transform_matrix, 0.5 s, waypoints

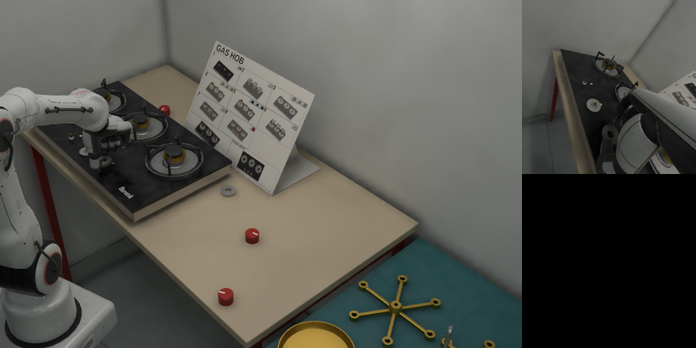R 499 181 74, -4 7 -100, 93 38 -1, 20, tips 24 39 155, 24 96 156, 9 64 91, -15 60 81, -31 59 74. Base. Camera -591 -940 1187, 69 39 -61, 49 -87 0
matrix: -0.373 0.927 -0.040 0.499 0.924 0.375 0.069 0.181 0.079 -0.012 -0.997 0.074; gripper: 0.020; thumb: 0.024 0.039 0.155; index: 0.024 0.096 0.156; middle: 0.009 0.064 0.091; ring: -0.015 0.060 0.081; little: -0.031 0.059 0.074
base: 0.000 0.000 0.000

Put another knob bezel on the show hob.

matrix: -0.373 0.927 -0.039 0.498 0.924 0.375 0.069 0.180 0.078 -0.011 -0.997 0.060; gripper: 0.005; thumb: 0.023 0.042 0.154; index: 0.024 0.093 0.155; little: -0.030 0.059 0.074
